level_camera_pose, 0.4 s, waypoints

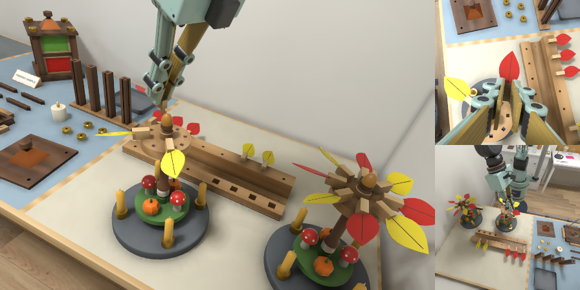R -68 224 466, -27 93 27, 67 -2 74, 11. Camera 512, 9 58 81, 99 -15 0
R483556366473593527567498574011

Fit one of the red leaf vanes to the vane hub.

R479554360468593519550500587000
